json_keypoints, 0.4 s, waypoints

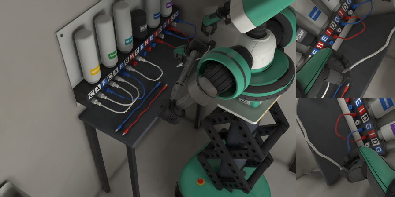R 425 -313 133, 5 -20 -98, 78 61 -8, 6, tips 15 35 124, 24 55 126, 7 57 126, -10 43 56, -22 42 51. L 380 -16 134, 10 4 -99, -93 35 -8, 7, tips 15 -35 124, 24 -56 125, 6 -57 125, -10 -42 56, -22 -42 51. Base. Camera -391 1025 1241, 48 -49 -73, -73 -68 -3
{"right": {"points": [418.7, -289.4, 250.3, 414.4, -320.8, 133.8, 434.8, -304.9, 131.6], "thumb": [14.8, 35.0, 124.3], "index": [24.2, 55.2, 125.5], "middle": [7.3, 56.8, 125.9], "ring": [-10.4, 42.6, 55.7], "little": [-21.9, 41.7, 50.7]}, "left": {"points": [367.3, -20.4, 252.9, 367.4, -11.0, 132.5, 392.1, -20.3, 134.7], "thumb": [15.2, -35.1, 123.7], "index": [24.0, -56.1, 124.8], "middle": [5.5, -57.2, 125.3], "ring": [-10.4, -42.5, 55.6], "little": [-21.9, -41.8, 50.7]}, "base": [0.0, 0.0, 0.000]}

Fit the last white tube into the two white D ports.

{"right": {"points": [419.4, -288.1, 254.8, 416.9, -318.2, 138.2, 432.1, -305.3, 136.3], "thumb": [16.9, 56.6, 116.3], "index": [21.6, 44.3, 121.2], "middle": [5.8, 44.8, 119.9], "ring": [-10.6, 42.8, 55.4], "little": [-21.5, 41.7, 50.6]}, "left": {"points": [368.4, -21.0, 258.1, 371.6, -12.8, 138.0, 390.1, -20.4, 139.6], "thumb": [17.4, -55.2, 115.7], "index": [21.9, -47.1, 121.1], "middle": [5.3, -47.0, 120.3], "ring": [-10.7, -42.8, 55.3], "little": [-21.3, -41.3, 51.5]}, "base": [0.1, -0.1, 0.000]}
